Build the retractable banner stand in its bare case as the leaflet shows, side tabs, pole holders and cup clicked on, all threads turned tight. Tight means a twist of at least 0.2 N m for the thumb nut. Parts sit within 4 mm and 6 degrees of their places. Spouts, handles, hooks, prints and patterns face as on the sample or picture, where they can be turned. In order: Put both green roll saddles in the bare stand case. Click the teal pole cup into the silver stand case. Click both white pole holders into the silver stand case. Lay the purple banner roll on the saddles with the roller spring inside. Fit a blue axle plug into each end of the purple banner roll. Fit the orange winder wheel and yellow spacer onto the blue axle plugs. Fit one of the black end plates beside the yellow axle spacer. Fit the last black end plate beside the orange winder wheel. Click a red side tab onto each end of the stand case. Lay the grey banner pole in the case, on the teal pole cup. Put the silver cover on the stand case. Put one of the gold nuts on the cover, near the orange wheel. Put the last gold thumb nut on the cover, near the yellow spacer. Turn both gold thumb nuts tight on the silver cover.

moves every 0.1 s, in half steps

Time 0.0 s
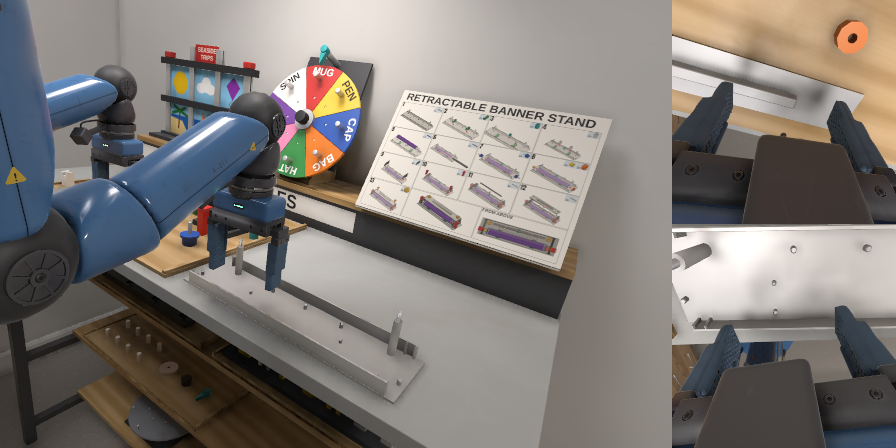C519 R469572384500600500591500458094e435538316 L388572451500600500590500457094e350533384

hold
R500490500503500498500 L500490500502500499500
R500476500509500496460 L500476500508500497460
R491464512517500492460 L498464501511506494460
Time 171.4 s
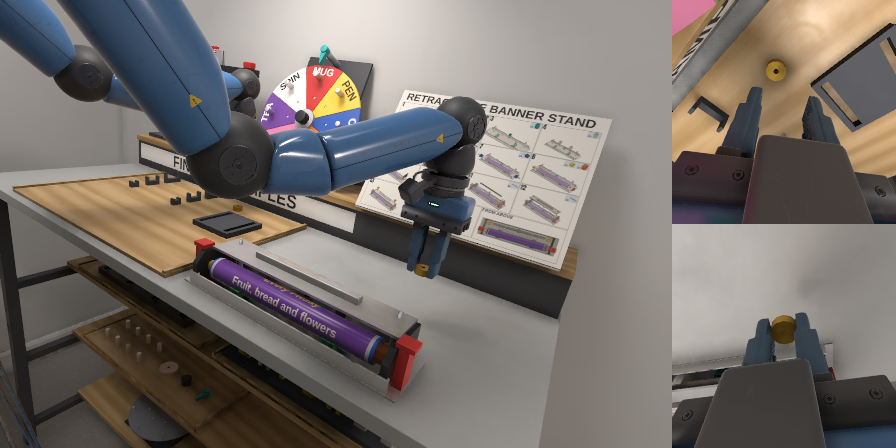C519 R538563390500600500582500443023e467521359 L441564490500600500506500400042e380510440

hold
hold
L502514503
L503530508502498499500
L504546512
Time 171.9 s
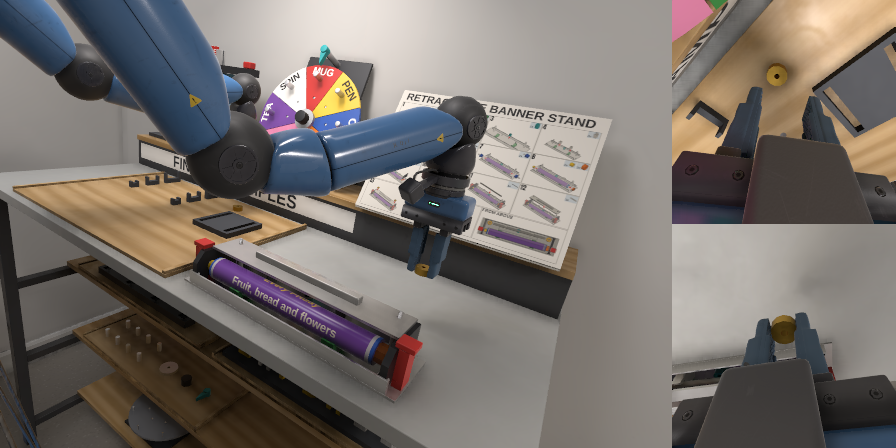C519 R539563390500600500582500443023e467521359 L442567491500600500507500400042e380509440

L502556513502498499500
L502554509
L501546504500498500494
L500532500
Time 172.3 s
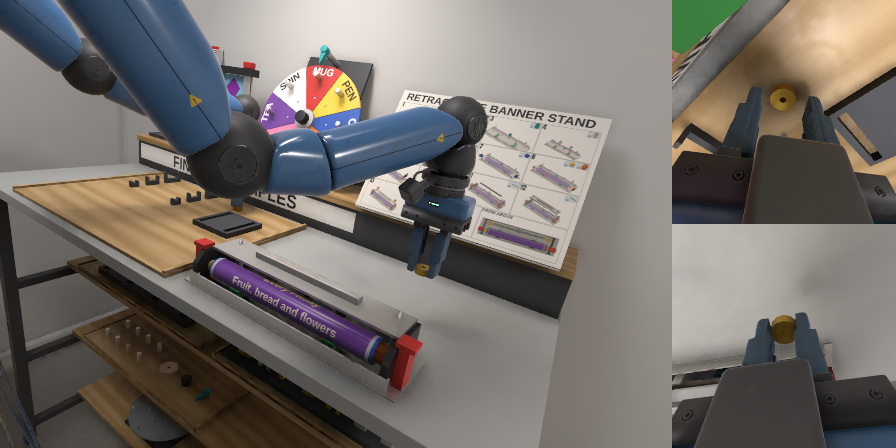C519 R539563390500600500582500443023e467521359 L442579493500600500508500400042e382506442

L500518500
L500508500
hold
L500500500
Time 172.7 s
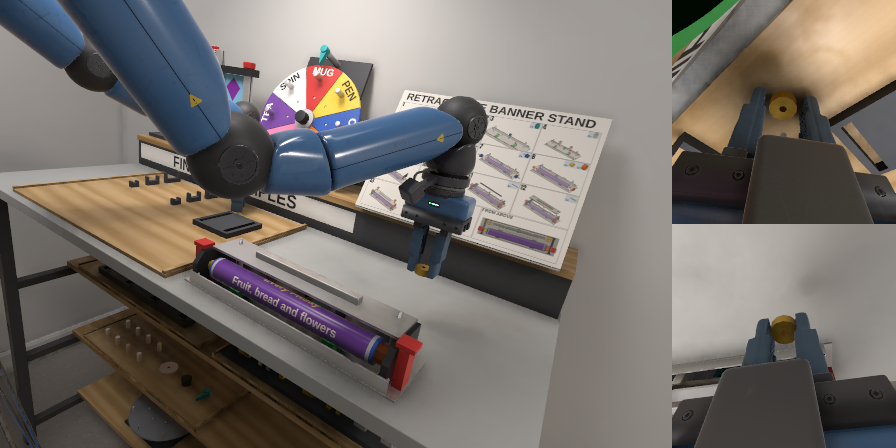C519 R539563390500600500582500443023e467521359 L443582493500600500509500400036e383505443

L499500498500500500477
hold
hold
hold
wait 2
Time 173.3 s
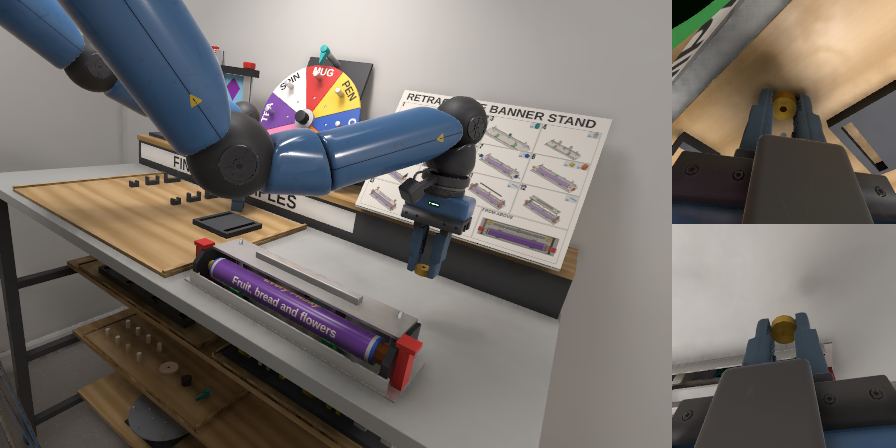C519 R539563390500600500582500443023e467521359 L443582493500600500509500400023e383505443

L500480500
L500458500
L500434500
L502422493500498500500
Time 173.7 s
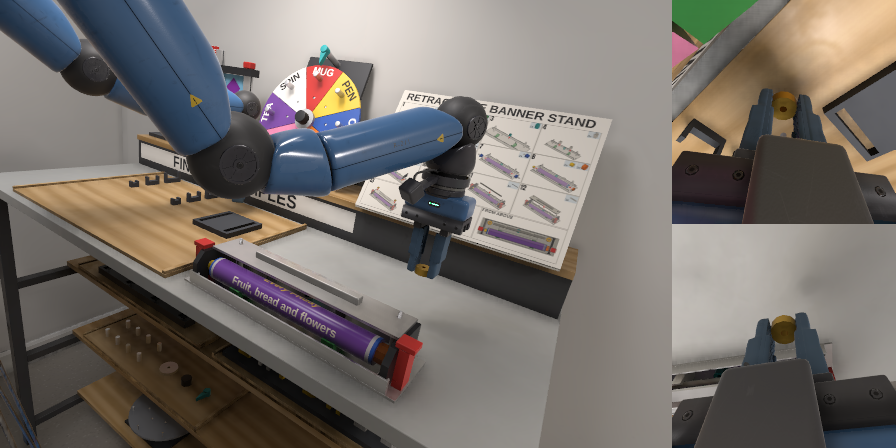C519 R539563390500600500582500443023e467521359 L443573493500600500509500400023e381507442

L518434467500486500500
L535454436500474500500
L545476421500468500500
L549492416498464501500
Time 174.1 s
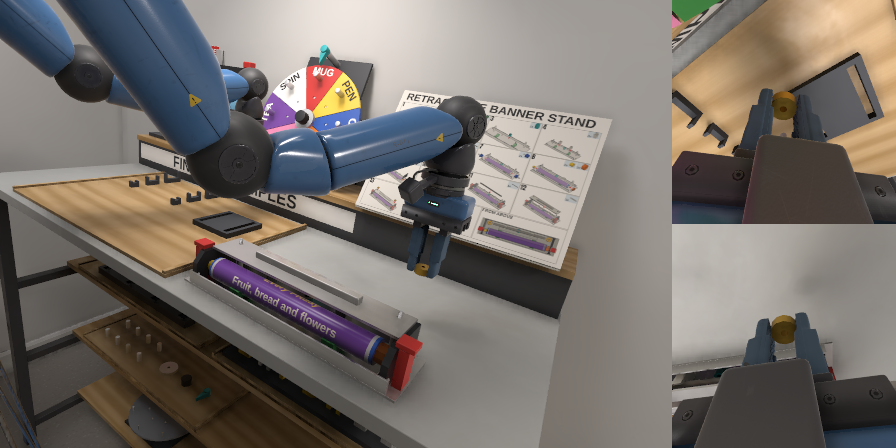C519 R538563390500600500582500443023e467521359 L449563481500600501525501403023e383510435

L548500414497462500500
L548500414499464498500
L548500414500464500500
L548498414500464500500
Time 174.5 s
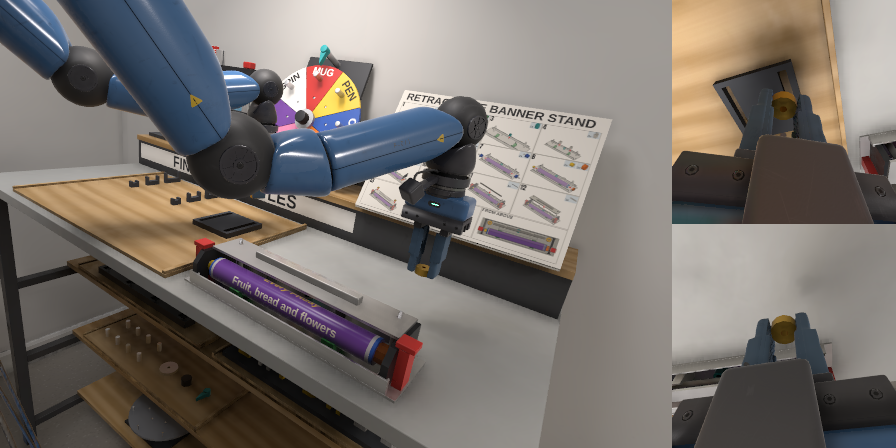C519 R539563390500600500582500443023e467521359 L459563462500600500552500414023e388510427

R500500500 L549498416499464498500
L549498416499462498500
L544500419500464500500
R500498500 L540500427500468500500
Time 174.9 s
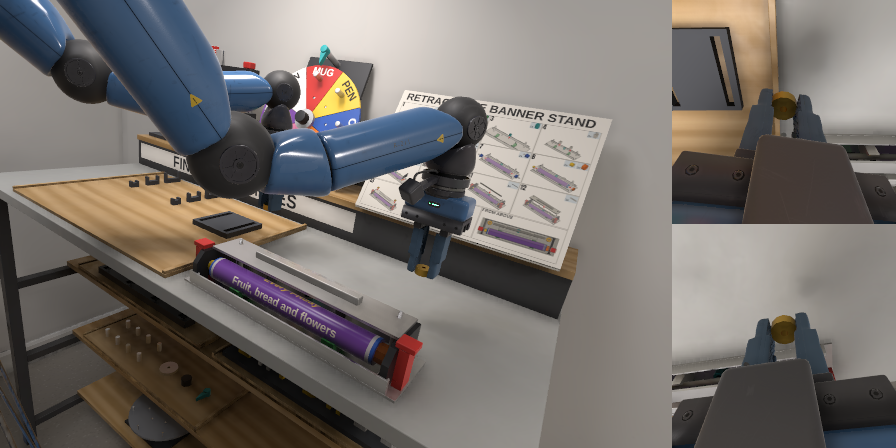C519 R539563390500600500582500443023e467521359 L470563443500600500573500432023e394507419

L531498444499476498500
L520498463499484498500
L510498480
hold
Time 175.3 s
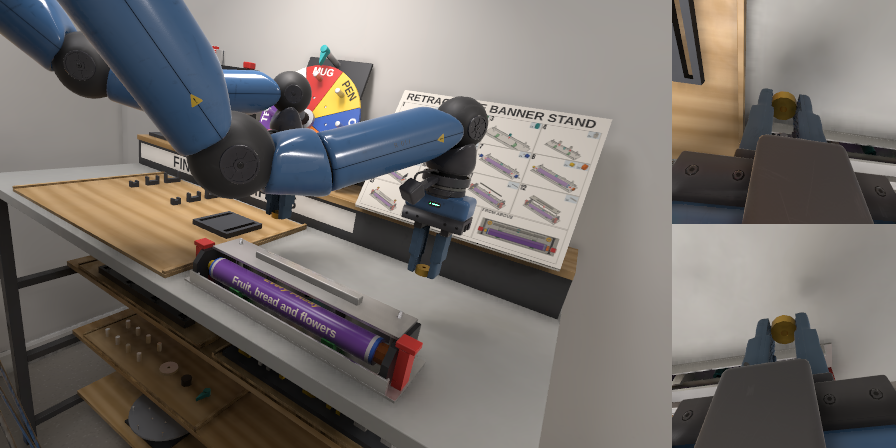C519 R539563390500600500582500443023e467521359 L475563434500600500581500442023e397505415

hold
hold
hold
B498499500
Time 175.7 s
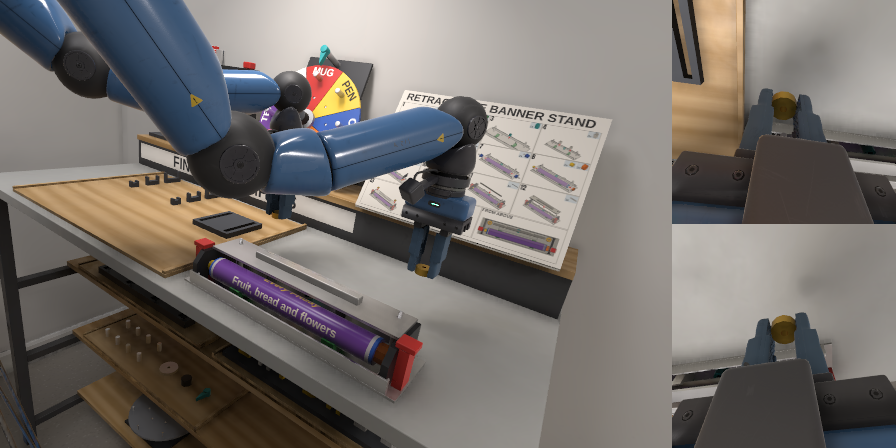C519 R539563390500600500582500443023e467521359 L475563434500600500581500442023e397505415

B490498500
L499498498500498500500 B476496499
B461493499
B453492499
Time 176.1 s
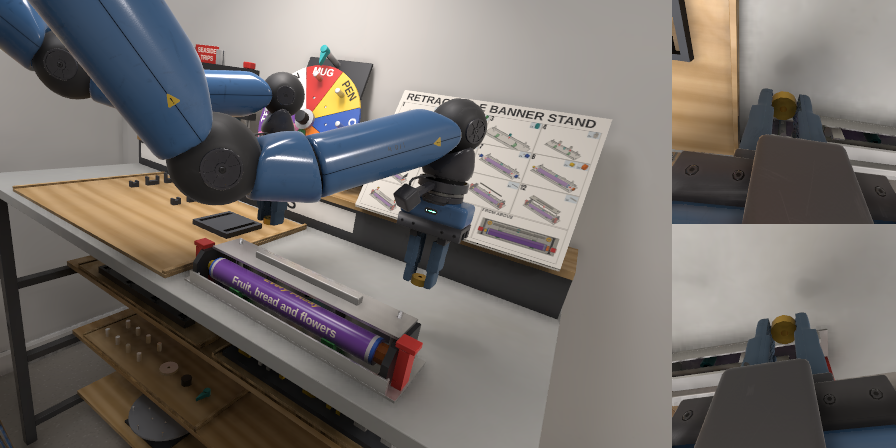C519 R535564380499600499582500443023e463521350 L471564424500600499582499443023e393505406

L494490485 B454492499
B463494498
B479496499
hold
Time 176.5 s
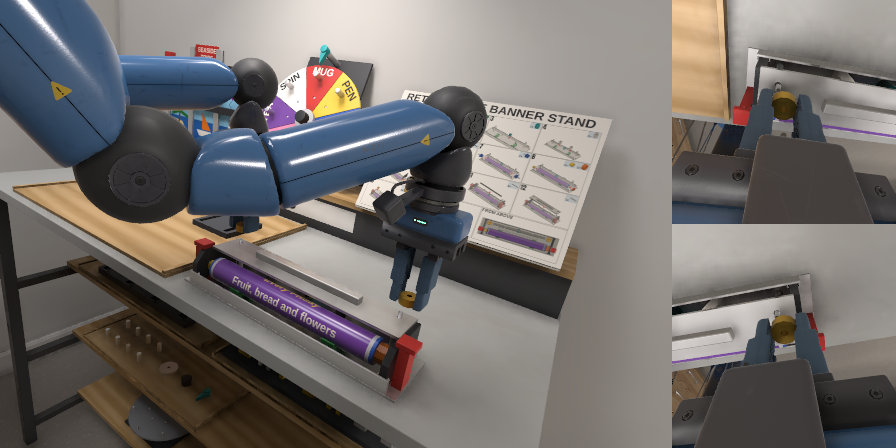C519 R527562361500600501582500443023e456521334 L463561406501600501582500442023e386505390

hold
hold
hold
hold
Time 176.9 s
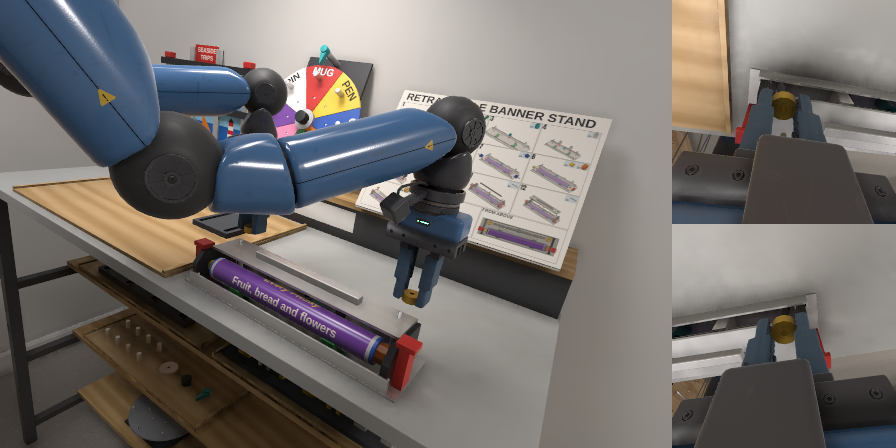C519 R529564367499600499582500443023e457521335 L466564412500600499582499442023e387505391

hold
hold
hold
hold
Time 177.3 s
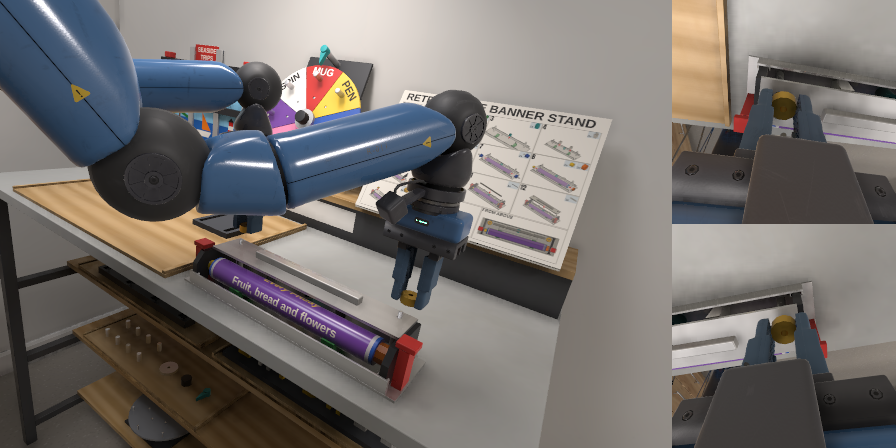C519 R528563364500600500582500443023e457521334 L464562409501600500582500442023e387505391

hold
R498506504 L499506506 B500500500
R494508502 L495510504498498501500
R493504500 L494506499
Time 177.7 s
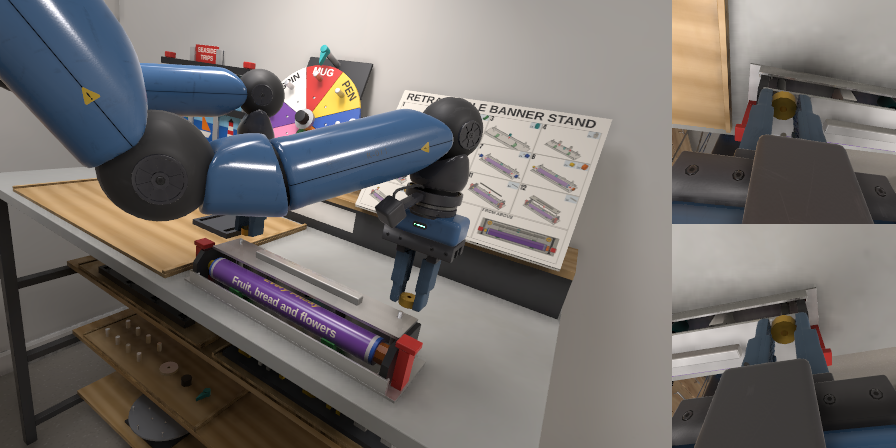C519 R528565366500600500582500443023e456522335 L464565410500600499582500443023e387505391

hold
hold
hold
hold
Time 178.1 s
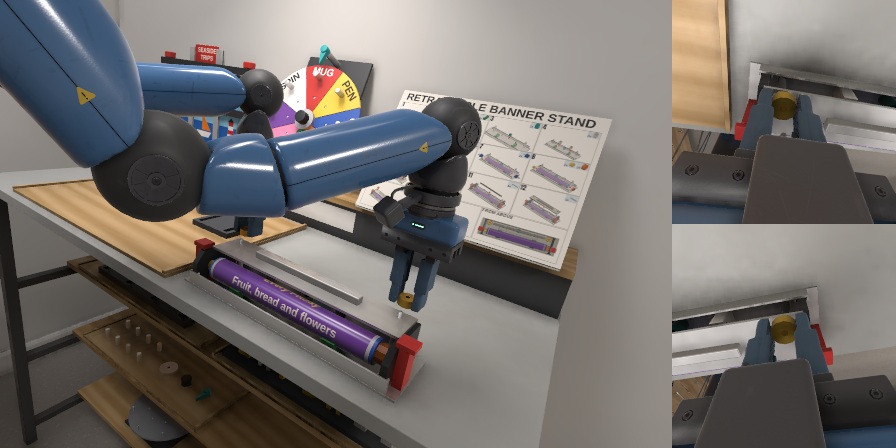C519 R528565366500600500582500443023e456522335 L464565410500600499582500443023e387505391

hold
hold
L498498501
R498498501
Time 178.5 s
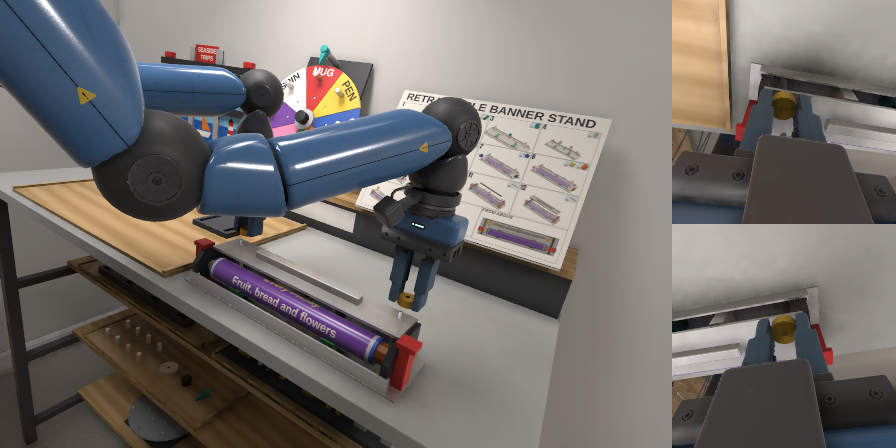C519 R528565366500600500582500443023e456522335 L464564411500600499582500443023e387504391

hold
hold
hold
R497500492 L494500492
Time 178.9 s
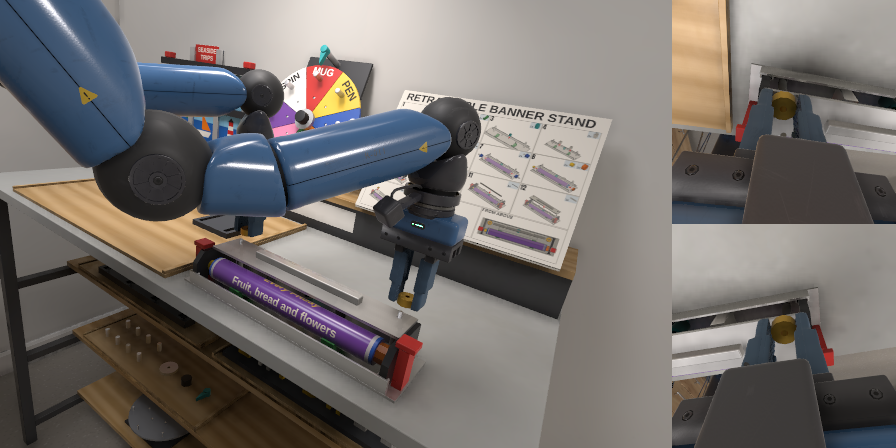C519 R528565366500600500582500443023e456522335 L464565411500600499582500443023e387504392

R491502484 L491502484503502500500
R490502483 L490504483
R492502486502500499500 L492502486
R495502494
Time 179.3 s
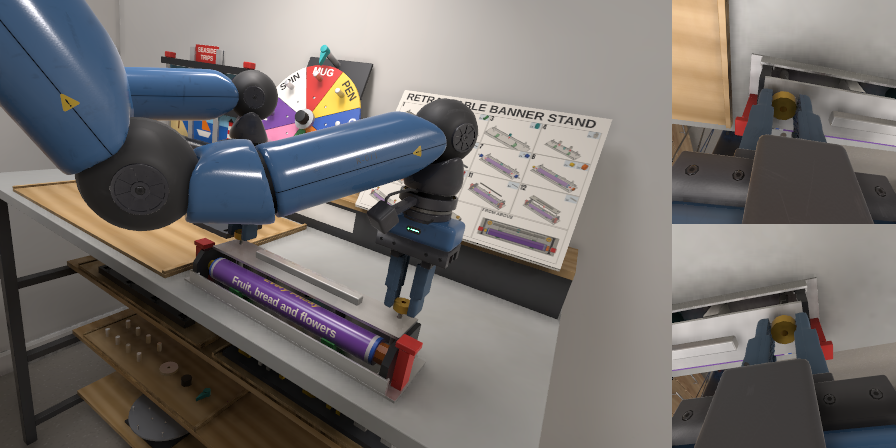C519 R526565363500600501582500443023e454523333 L462565408500600500582501442023e385507390

L499500498
R500504500 L500502500
R500508500 L500506500
R499510498 L500510500
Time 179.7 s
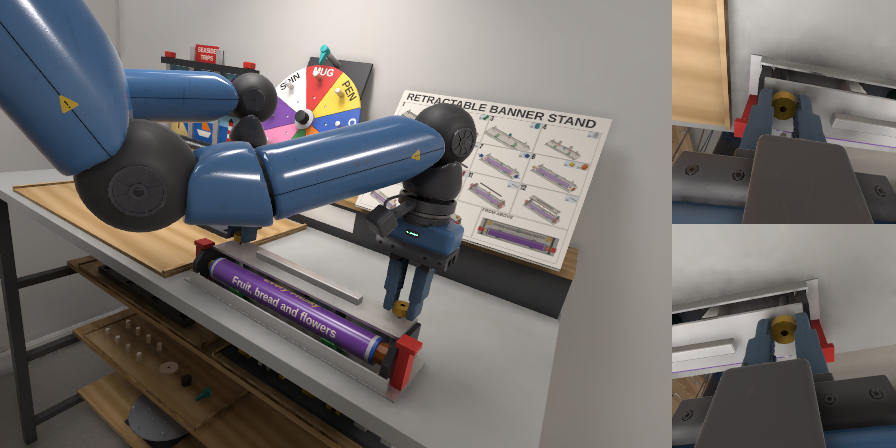C519 R526567363500600501582500443023e453524333 L462567408499600500582501442023e385508389

R499508498 L500510500
hold
R500502500
hold
hold
R500500500
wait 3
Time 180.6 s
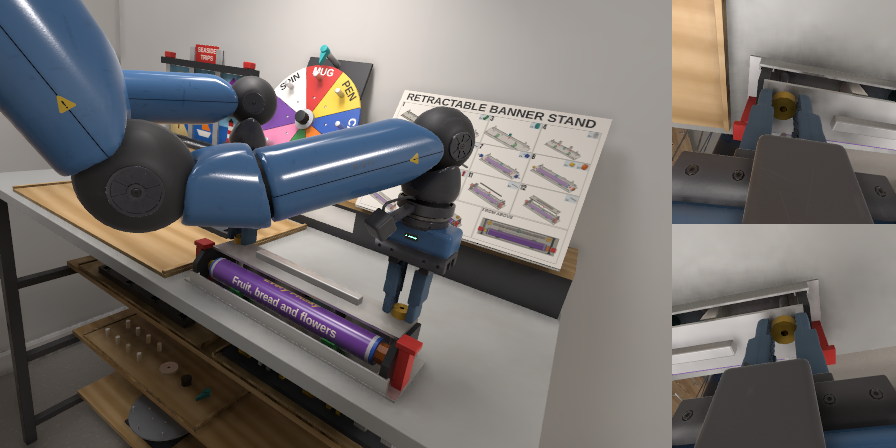C519 R526568363500600501582500443023e453524333 L462567408500600500582500442023e385508389

R500500500500546500500 L499502498500546500500
R500502500500592500500 L499502498500590500500
R500502500500606500500 L499502498500606500500
R500502500500606500500 L499502498500608500500
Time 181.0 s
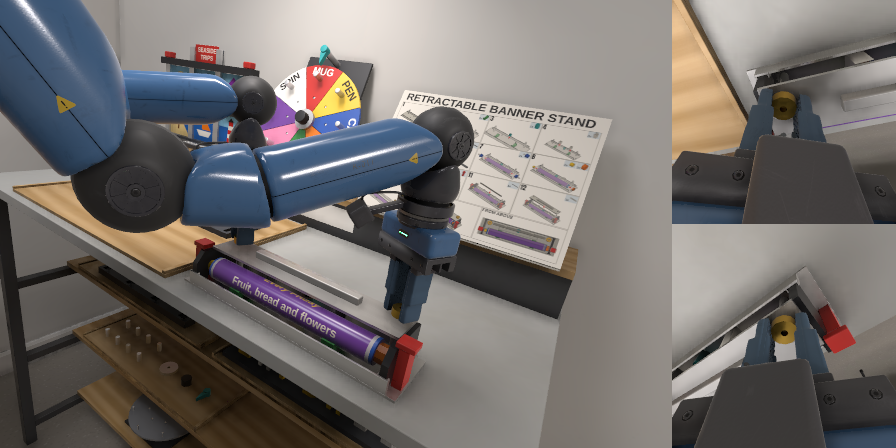C519 R526568363501600500540500408023e453524333 L463567407500600500540500408023e385508389

R500502500501606502500 L500502500500608500500
R500502500501608502500 L500502500500608500500
R502502499500608500500 L500502500500608500500
R500502500500608500500 L500502500500608500500
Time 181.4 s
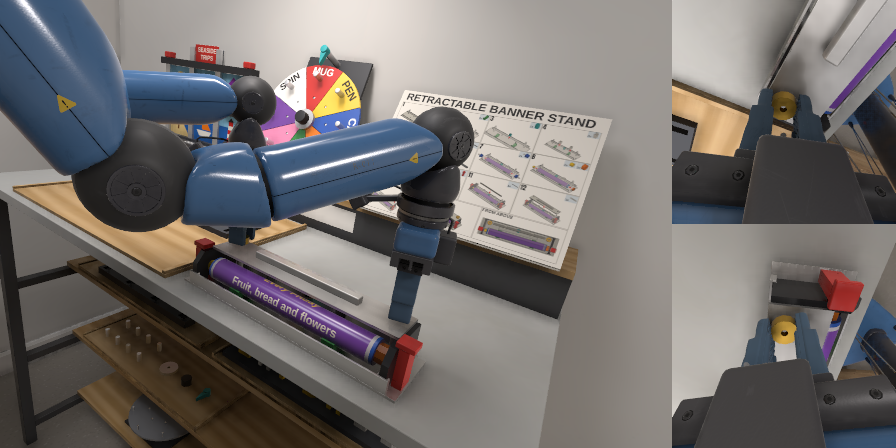C519 R526568363501600500460500408023e453524333 L463567407500600500460500408023e385508389

R500502500501608502500 L498502501501608502500
R499502498503602500510 L498502501501602502510
R500502497500574500509 L500502500500574500509
R500502497500540500500 L500502500500540500500
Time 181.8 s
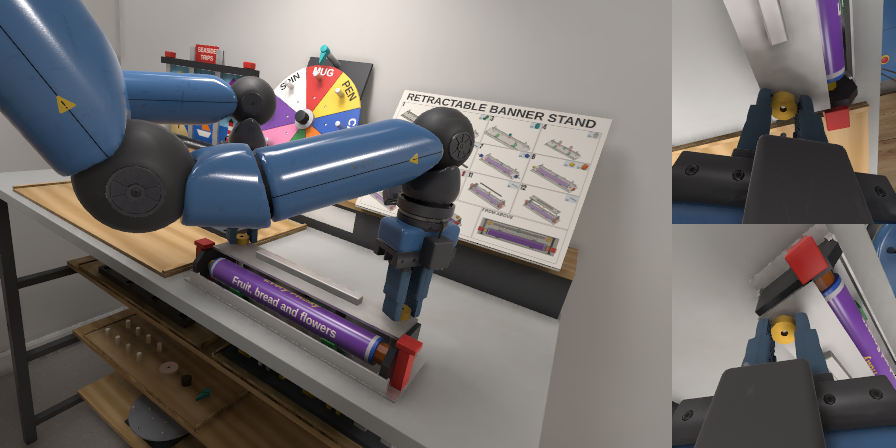C519 R526568363500600500410500457023e453524333 L462568407500600500410500457033e384508389

R500502500500502500500 L500500500500502500500
R500502500500470500500 L500498500500470500500
R502498499500434500500 L500498500500434500500
R499498498500406500500 L500498500500406500500
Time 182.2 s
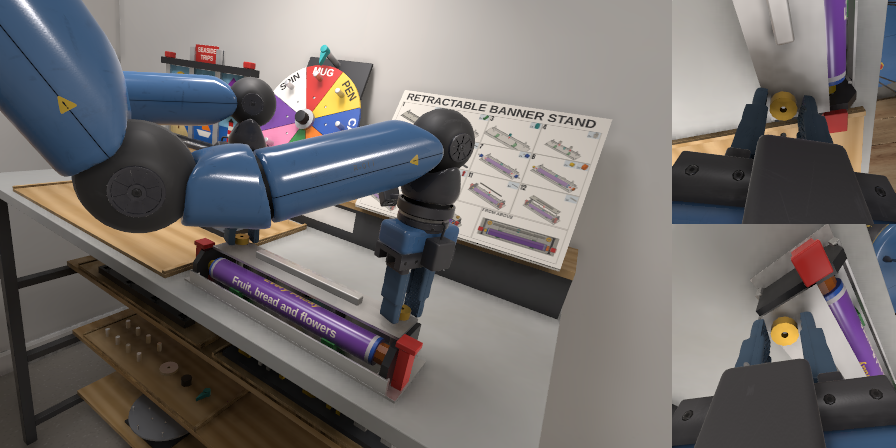C519 R526568363500600500421500439032e453524333 L462568407500600500421500439032e384508389

R498498501499396498500 L500498500500396500500
R498500501499392498500 L500500500500394500500
R500500500500392500500 L500500500500392500500
R499500498500394500500 L500500500500392500500
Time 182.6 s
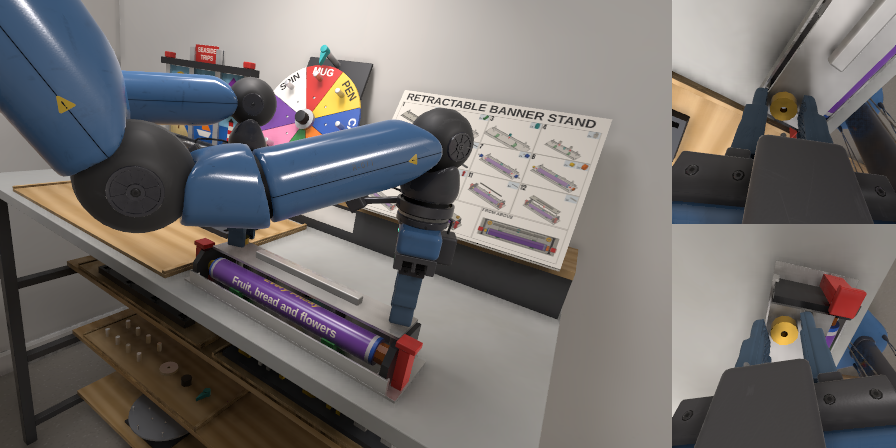C519 R526568363500600500490500401032e453524333 L462568408500600500490500401032e385508389

R500498500500392500500 L500500500500392500500
R500500500500392500500 L500498500500394500500
R500498500499394498500 L500498500500394500500
R499498498499394498500 L499500498500392500500
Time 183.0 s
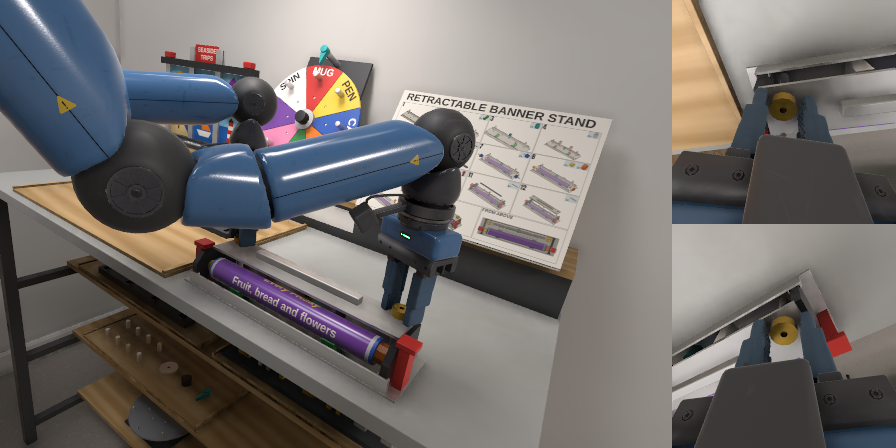C519 R526568363501600501566500425032e453524333 L463568408500600500566500425032e385507389

R500500500499392498500 L499500498500392500500
R500500500500392500500 L500500500500394500500
R499500498500392500500 L500498500502394499500
R500500500499392498500 L500498500502392499500
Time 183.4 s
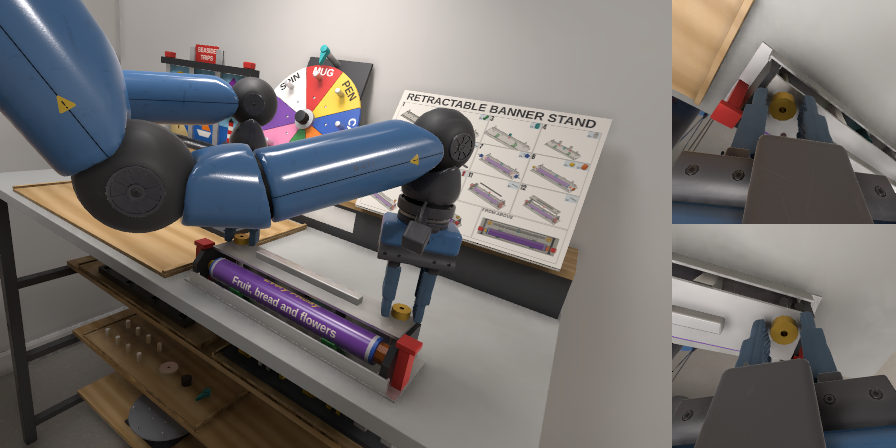C519 R526568363500600501600500497032e453524332 L463568408500600500600500497032e385508389

R500500500499394498500 L499500498500392500500
R500498500500394500500 L498500501500392500500
R500498500500392500500 L498500501500392500500
R499500498499392498500 L500500500500392500500
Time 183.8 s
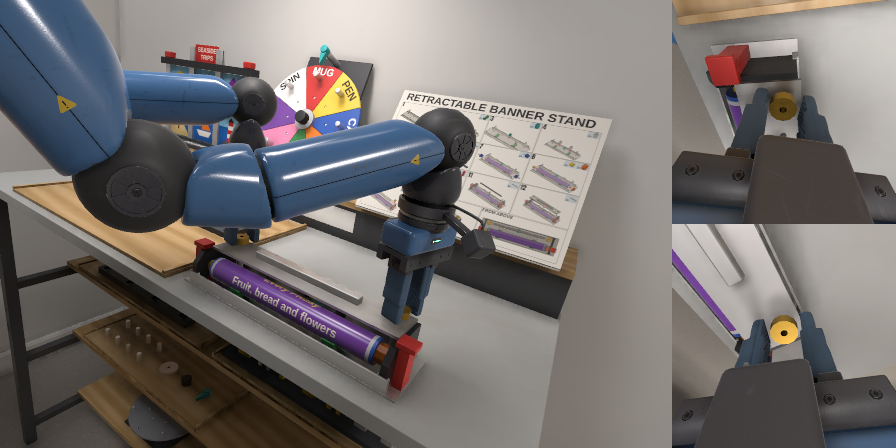C519 R526568363500600501570499571032e453524333 L462568408499600500570500572032e385507389

R499500498499392498500 L500498500502392499500
R498498501499400498483 L500498500502400499483
R498498501500432500500 L499500498500432500500
R500500500500464500500 L499500498500466500500
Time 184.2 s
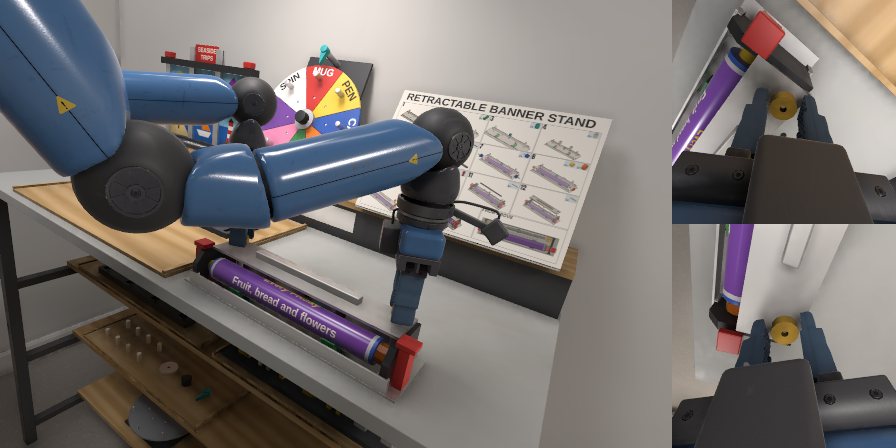C519 R526568363500600500508500600028e453524333 L462568407499600500508500600032e385508389

L500500500500486500500
R500500500500498500500
hold
hold
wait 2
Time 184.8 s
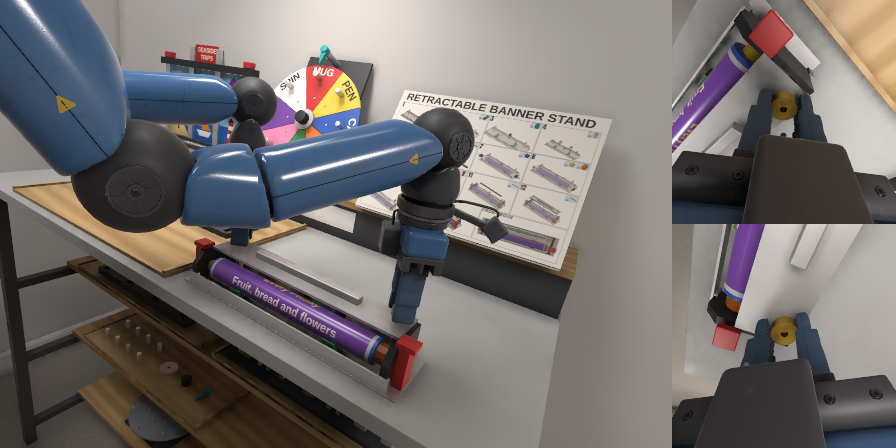C519 R526568363500600500502500600025e453524333 L462568407499600500501500600025e385507389

R500500500500542500500 L500500500500544500500
R502500499500586500500 L500500500500586500500
R502500499500600500500 L500500500500598500500
R502500499500600500500 L500500500498600501500
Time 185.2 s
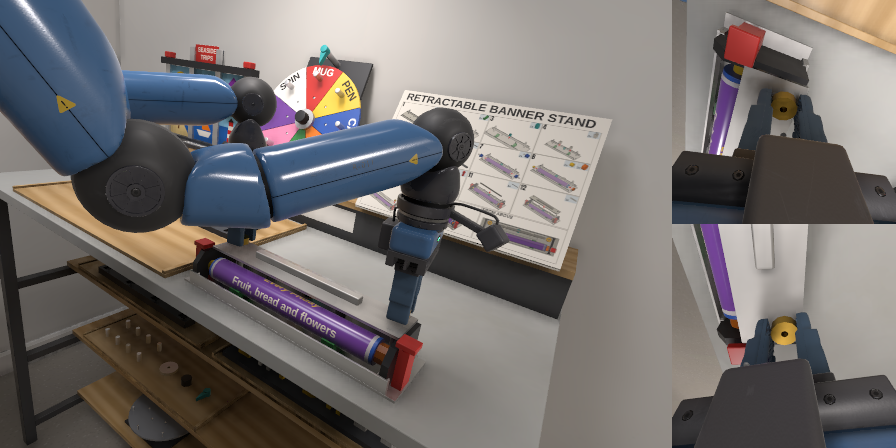C519 R526568363501600500551500586025e453524333 L462568407500600501550500587025e385508389

R500500500500600500500 L500500500498600501500
R500500500501600502500 L500500500500600500500
R499500498501600502500 L500500500500600500500
R500500497500600500500 L500500500498600501500
